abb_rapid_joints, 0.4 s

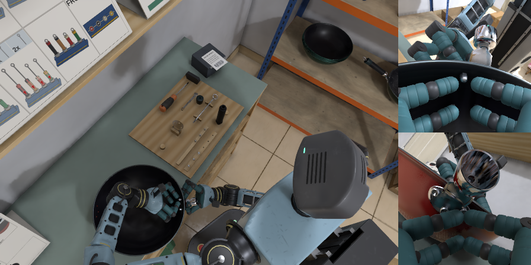R joints -22 -7 -35 88 125 -43 -92, 311 176 65, 44 84 32, 60 -54 59, 0, tips 19 -8 108, 19 7 108, -19 6 110, -19 -7 113. L joints 87 71 -120 107 -38 68 171, 295 187 61, -47 -70 -54, -88 42 22, 12, tips 19 14 109, 19 -14 109, -19 -14 109, -19 14 109. Torso joints 726. Base. Camera 105 348 1090, 32 -34 -88, -60 -80 9
T_ROB_R: MoveAbsJ [-22.0,-6.8,-35.0,87.6,125.0,-43.5,-91.7], vmax, fine, tool0;
T_ROB_R: g_MoveTo 0.0;
T_ROB_R: Set_thumb [18.6,-8.4,108.3];
T_ROB_R: Set_index [18.6,7.0,108.3];
T_ROB_R: Set_middle [-18.6,5.6,110.3];
T_ROB_R: Set_ring [-18.6,-7.0,113.4];
T_ROB_L: MoveAbsJ [86.7,70.6,-120.2,107.4,-38.5,68.3,171.0], vmax, fine, tool0;
T_ROB_L: g_MoveTo 11.7;
T_ROB_L: Set_thumb [18.6,13.9,108.9];
T_ROB_L: Set_index [18.6,-14.0,109.1];
T_ROB_L: Set_middle [-18.6,-14.3,109.1];
T_ROB_L: Set_ring [-18.6,14.2,108.8];
Set_torso [726.4];
Set_base [0.0,0.0,0.0];

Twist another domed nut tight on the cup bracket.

T_ROB_R: MoveAbsJ [-22.0,-6.8,-35.1,87.8,124.9,-43.3,-91.5], vmax, fine, tool0;
T_ROB_R: Set_thumb [18.6,-5.8,107.2];
T_ROB_R: Set_index [18.6,2.4,105.0];
T_ROB_R: Set_middle [-18.6,3.6,109.0];
T_ROB_R: Set_ring [-18.6,-4.7,112.3];
T_ROB_L: MoveAbsJ [87.3,70.4,-120.9,107.5,-38.3,68.3,172.6], vmax, fine, tool0;
T_ROB_L: g_MoveTo 5.7;
T_ROB_L: Set_thumb [18.6,8.9,108.9];
T_ROB_L: Set_index [18.6,-9.0,109.1];
T_ROB_L: Set_middle [-18.6,-9.3,109.1];
T_ROB_L: Set_ring [-18.6,9.2,108.8];
Set_base [0.0,-0.1,0.0];
